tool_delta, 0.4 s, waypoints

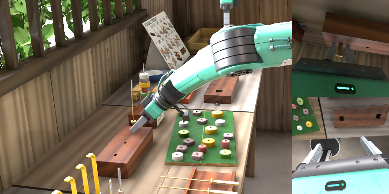R 298 299 1686, 0 100 0, 17 0 99, 110. L -63 540 1293, -67 71 21, -29 0 -96, 28. Camera 608, -2 32 95, 100 6 0

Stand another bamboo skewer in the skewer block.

R500500500 L509505443499505500500
